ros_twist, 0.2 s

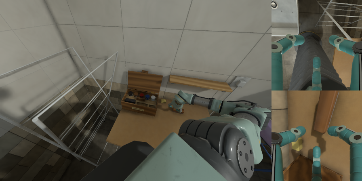R 268 -630 78, 19 -39 -90, -22 88 -42, 49, tips 0 -33 147, 28 16 147, -28 16 147. L 332 298 516, 26 0 -97, 91 -34 24, 55, tips 0 35 147, 30 -18 147, -31 -18 147. Base. Head -38 42. Camera 89 -52 718, 58 -46 -67, -61 -79 0

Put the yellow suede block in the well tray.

right_twist: {linear: {x: 0.044, y: 0.003, z: 0.005}, angular: {x: 0.13, y: -0.17, z: -0.55}}
right_gripper: {position: 0.047}
right_thumb: {thumb_x: 0.000, thumb_y: 0.005, thumb_z: -0.001}
right_index: {index_x: 0.003, index_y: -0.001, index_z: 0.002}
right_middle: {middle_x: 0.000, middle_y: 0.000, middle_z: 0.000}
left_twist: {linear: {x: 0.000, y: 0.000, z: 0.000}, angular: {x: 0.00, y: 0.00, z: 0.00}}
left_gripper: {position: 0.055}
left_thumb: {thumb_x: 0.000, thumb_y: 0.000, thumb_z: 0.000}
left_index: {index_x: 0.000, index_y: 0.000, index_z: 0.000}
left_middle: {middle_x: 0.000, middle_y: 0.000, middle_z: 0.000}
cmd_vel: {linear: {x: 0.000, y: 0.000}, angular: {z: 0.00}}
head: {pan: 0.00, tilt: 0.00}
